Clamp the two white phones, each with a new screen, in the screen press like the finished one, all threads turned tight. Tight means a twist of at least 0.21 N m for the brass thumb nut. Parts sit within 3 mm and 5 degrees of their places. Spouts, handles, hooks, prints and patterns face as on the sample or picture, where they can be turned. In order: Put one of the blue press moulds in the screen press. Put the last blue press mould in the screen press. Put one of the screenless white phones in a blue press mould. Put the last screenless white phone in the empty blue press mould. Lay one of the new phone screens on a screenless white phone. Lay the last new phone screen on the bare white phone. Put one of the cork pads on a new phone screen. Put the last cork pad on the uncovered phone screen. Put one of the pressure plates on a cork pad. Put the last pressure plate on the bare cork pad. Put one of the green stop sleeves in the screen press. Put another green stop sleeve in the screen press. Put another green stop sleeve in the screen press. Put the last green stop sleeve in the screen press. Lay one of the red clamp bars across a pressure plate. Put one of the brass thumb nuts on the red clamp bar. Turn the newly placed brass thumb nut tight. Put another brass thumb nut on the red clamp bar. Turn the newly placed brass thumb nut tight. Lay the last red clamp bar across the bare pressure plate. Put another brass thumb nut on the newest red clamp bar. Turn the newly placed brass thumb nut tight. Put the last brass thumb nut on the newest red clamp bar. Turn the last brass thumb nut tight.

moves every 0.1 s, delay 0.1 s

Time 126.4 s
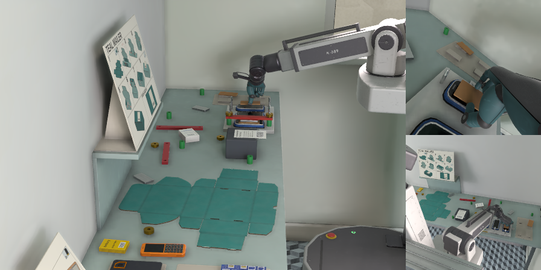C522 R551727910492600502509499600016t517522605i517573605m507533570r492529564l483531556e578670873

R500506501
R500505501501500501500
R499504501
hold
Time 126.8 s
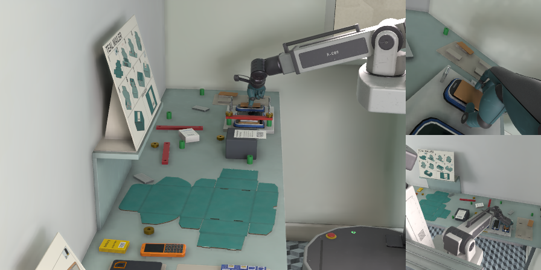C522 R551729910490599504509497599016t517522605i517573605m507533570r492529564l483531556e579673872

Rt500504499i501496499r500500499
R500501500t501500500i500501500r500500501l500500501
Rt500499500r499500500l499500500
Rr500500499l500500499
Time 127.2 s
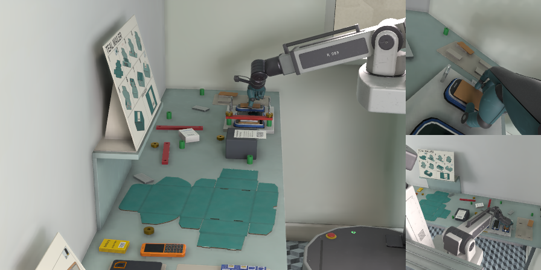C522 R551730910490599504509497599016t517522605i517573605m507533570r492529565l483531557e579673872

Rt499498501i499502500m500500504r500500502l500500502
Rt499498501m500501510r500501505l501500505
Ri500502500m500502511r499501506l500501510
Rm499502510l500500506
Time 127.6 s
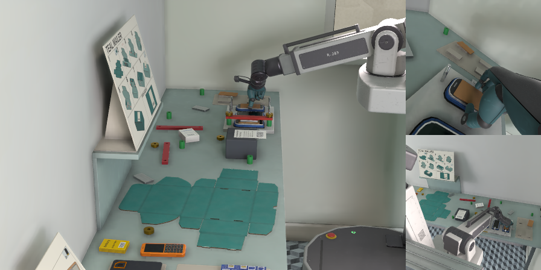C522 R551730910490599504509497599018t517521605i517575605m507533574r492529567l483531558e579673872

Rm499502507r500501503l500500506
Rm500502505r500501503l500500505
Rr500501503
Rm500501502r499501503
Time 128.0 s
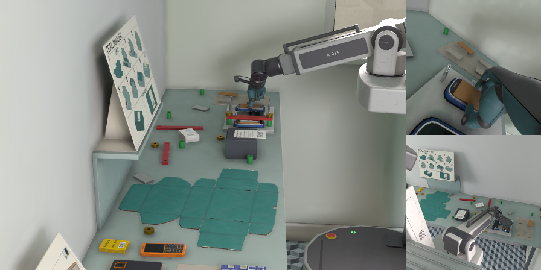C522 R551730910490599504509497599021t516520606i517576605m506535585r492530573l482530566e579673872

Rr499501503l500501502
R499495501l500501502
R499487501
R497477506500501499500t500499500i500501500l500501502
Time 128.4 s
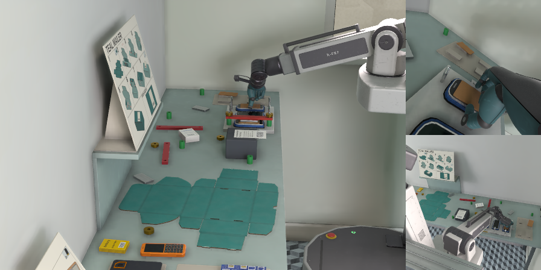C522 R551727910490599504509497599021t516520606i517576605m506536587r491532578l482531569e579671872

R493468516499502499500
R488467529499503499500
R483474541499504499500
R480484548499504499500
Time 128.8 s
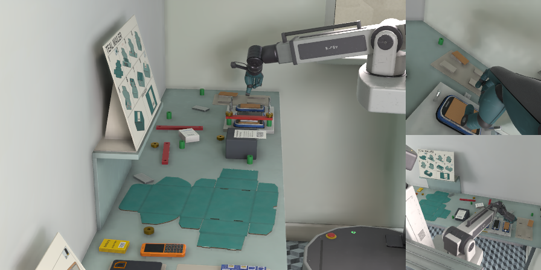C522 R548716919491600504512498599023t516519606i517577605m506536587r491532578l481532570e576663877

R479492551500504500500
R479497551500505500500
R479500551500505499500
R479504552500505499500
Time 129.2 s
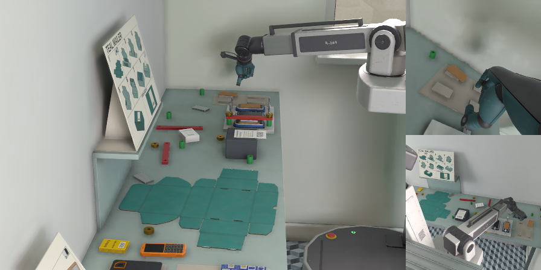C522 R540713939492600502519499598023t516519606i517577605m506536587r491532578l481532570e565659896

R479508552500504500500
R480516547500504500500
R484524540500504500500
R488527528500503500500
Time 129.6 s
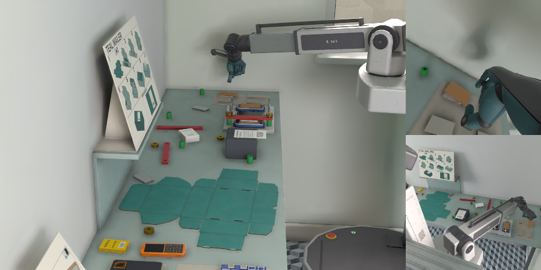C522 R531717960493600502525500597023t516519606i517577605m506536587r491532578l481532570e553662915

R494524515
R498516505
R500507501
hold
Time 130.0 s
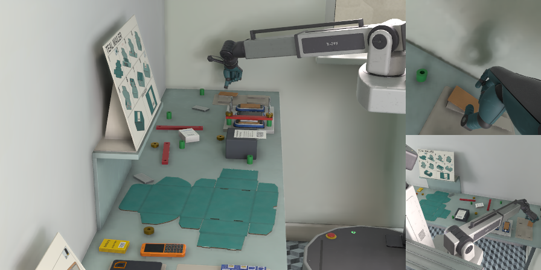C522 R529725966493600502527500596023t516519606i517577605m506536587r491532578l481532570e549670923

hold
hold
R499507499
R498513499
R498518499
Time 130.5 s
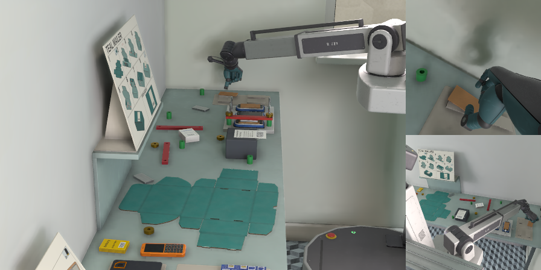C522 R529727966493600502527500596023t516519606i517577605m506536587r491532578l481532570e549673923

R498518500
R499515500
R500511500
hold
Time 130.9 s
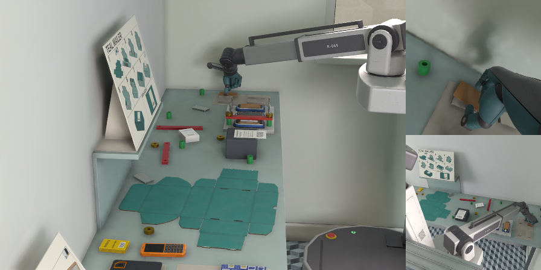C522 R529733966493600502527500596023t516519606i517577605m506536587r491532578l481532570e548678923

hold
Rt500502500i500498500
Rt500504498i500495500
Ri500495500
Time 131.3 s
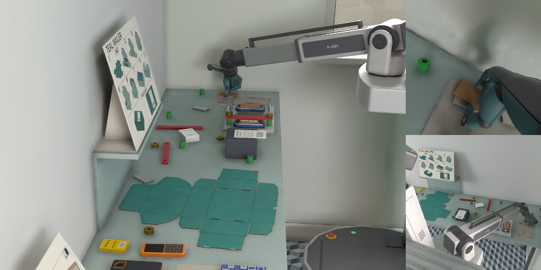C522 R529735966493600502527500596022t516519606i517577605m506536587r491532578l481532570e548679923

Rt501504499i501495500
Rt501503500
Rt500502500i500497499m500500499
Rt500505499i500494498m500499496r501499496l501500498
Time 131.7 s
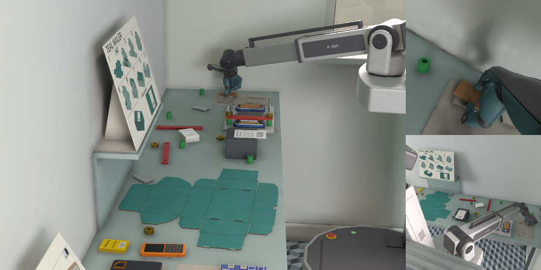C522 R529735966493600502527500596017t517522605i517573606m506536587r491532578l481532570e548679923

Rt500507498i501492497m500498496l502499496
Rm500498496r500499496
Rm500498496r500499496l502500496
Rm500498496r500499496l502500496
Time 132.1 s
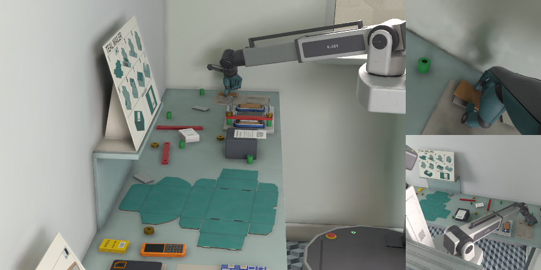C522 R529735966493600502527500596016t517522605i517573606m506535583r492531575l483531567e548679923

R499499500m501499496r500499496
Rm501499496r500499496l501499496
R500499500m500499496r500499496l500499496
R500499500m500499496r500499496
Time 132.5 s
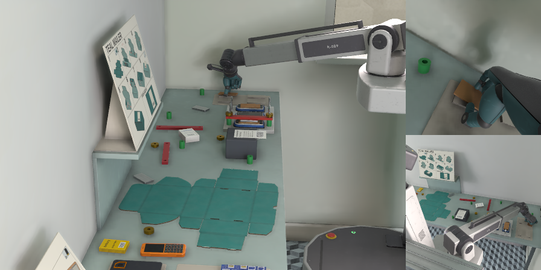C522 R529734966493600502527500596016t517522605i517573606m507533578r492530571l484531562e548679923

Rm500499496r500499496l500500498
Rm500500496r500500496l500501498
hold
Rm500500497r500500496
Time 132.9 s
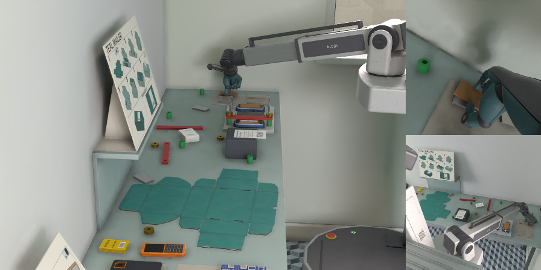C522 R529734966493600502527500596015t517522605i517573606m507532572r492529566l483531557e548678923

R500498500500499499500
R500491500499498499500
R500482499499495500500
R501471495500485500500
R502465489500474500500
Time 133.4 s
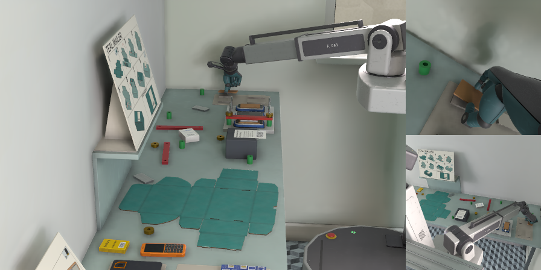C522 R529729965494600501521501598015t517522605i517573606m507532570r492529565l483531557e551672922

R505466481500468500500
R507473476500466501500
R508480472500466501500
R508486470499466500500
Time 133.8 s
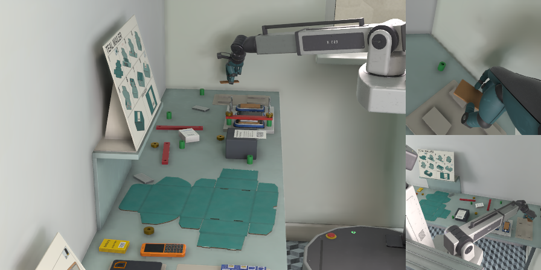C522 R531717958494600499482500598015t517522605i517573606m507532570r492529564l483531557e562663918

R508491469499465500500
R507494470499465501500
R507497470499465501500
R507499471499465500500
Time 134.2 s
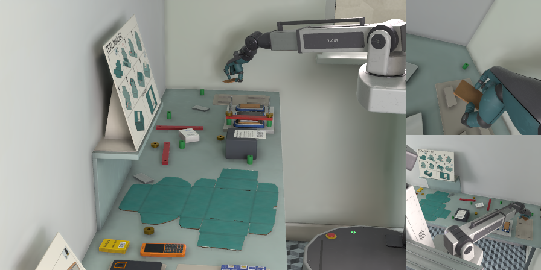C522 R534712946495600496437500578015t517522605i517573606m507532570r492529564l483531557e576659913

R507500472499465500500
R507500471498465500500
R507500471498465500500
R506501472498465500500
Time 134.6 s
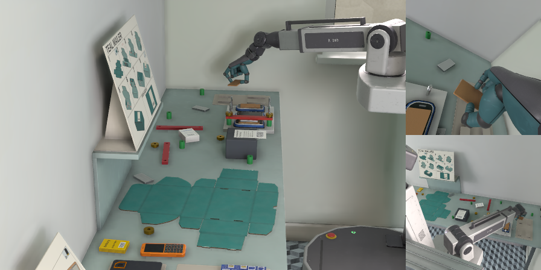C522 R538712932498600494405500532015t517522605i517573606m507532570r492529564l483531557e585658913

R506501472499465500500
R506501471499465500500
R507500471498465500500
R507501470498465499500
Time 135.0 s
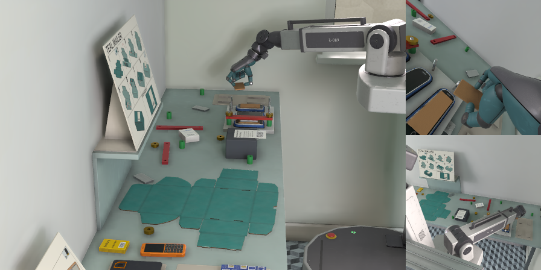C522 R541712921501600495401500489015t517522605i517573606m507532570r492529564l483531557e585658915

R507502470498465499500
R507502469498465499500
R507504469498465499500
R508506468499465499500
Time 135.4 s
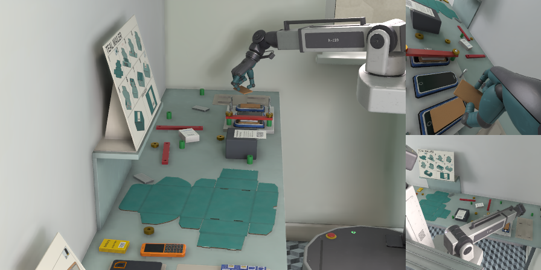C522 R544712907504600495422500438015t517522605i517573606m507532570r492529564l483531557e579659914

R508509466499465499500
R508512466499465499500
R508520469499467499500
R507526474499470499500
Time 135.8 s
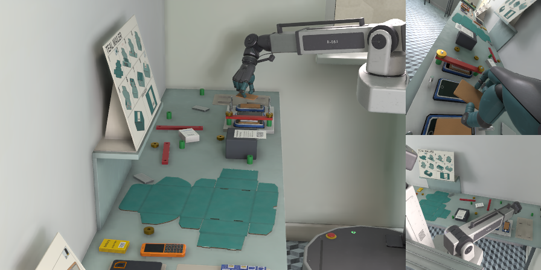C522 R547715895505600498456500410015t517522605i517573606m507532570r492529564l483531557e573661909

R504525483499476498500
R501520492499484498500
R500512498499492499500
hold
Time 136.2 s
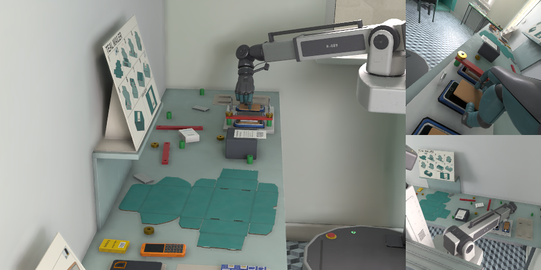C522 R549725888507600499489500401015t517522605i517573606m507532570r492529564l483531557e565669903

hold
hold
R499501501499500500500
R499504501498500499500
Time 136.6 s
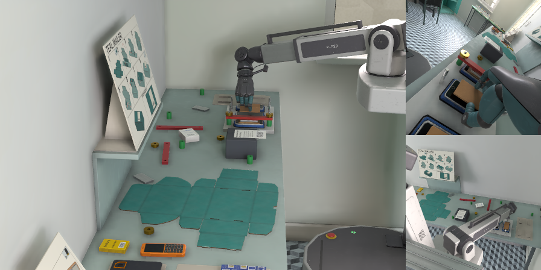C522 R549726888507600499491500400015t517522605i517573606m507532570r492529564l483531557e565671903

R500506501497500499500
R500506502496499499500
R499505502496499499500
R499505501
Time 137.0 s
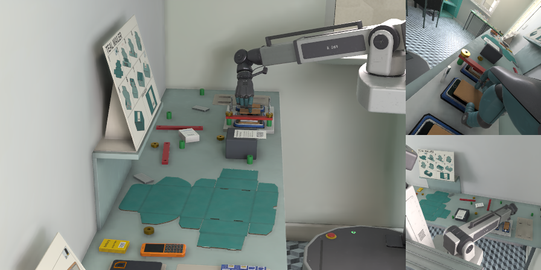C522 R549728888509599494492494400015t517522605i517573606m507532570r492529564l483531557e564674906

R500505500
R500504500
Rt500504498i501495498
R499501500t500501500i500499500r500500499
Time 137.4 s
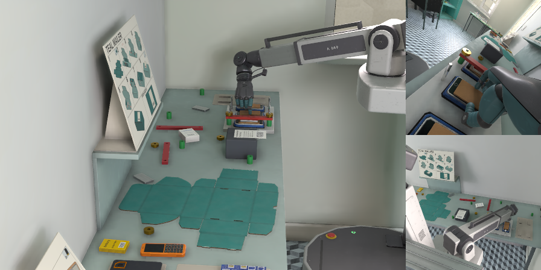C522 R549730888509599493492494400015t517522605i517573606m507532570r492529564l483531557e563676907

Rt500499500i500501500r500500501
Rt500499501r499500500
Rt500499501i500502500r500500499
Rt500498501r500500499
